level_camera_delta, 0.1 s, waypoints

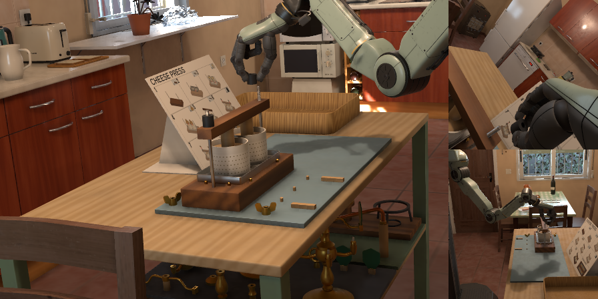R 49 309 1910, -16 98 15, -98 -17 7, 17, tips 20 37 148, 31 74 150, 8 73 149, -13 51 67. Base. Camera 574, -2 25 97, 100 8 0

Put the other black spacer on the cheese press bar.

R514493466499500499486t501512497i499493498m500494498r500499501 B500500499
